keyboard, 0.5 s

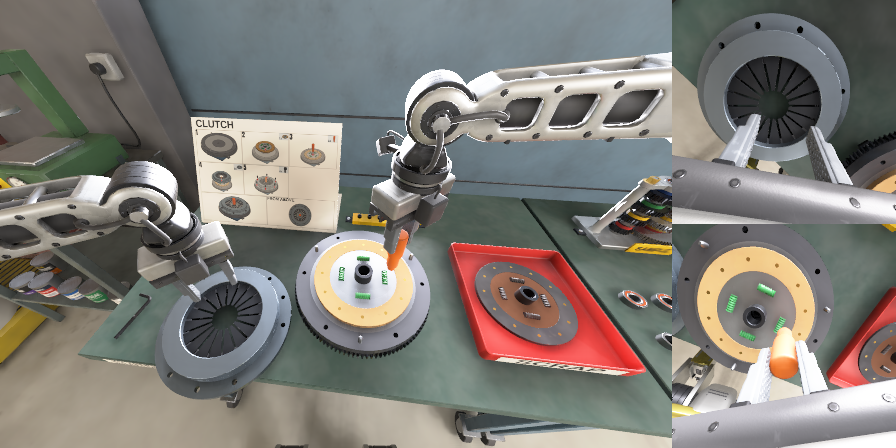R 106 289 249, 0 100 -1, 83 0 55, 27. L -224 371 210, 1 100 0, 85 0 52, 54. Base. Head 0 45. Camera 494, 0 71 71, 100 0 0

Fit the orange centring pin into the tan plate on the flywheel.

R> a48 w1 x27 L> a89 f9 s13 q1
